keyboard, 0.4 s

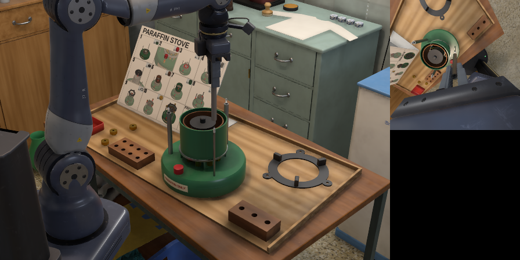R 37 586 1229, 0 100 0, 28 0 -96, 13. Base. Camera 946, -1 51 86, 100 2 0

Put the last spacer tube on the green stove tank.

> d1 f30 x13
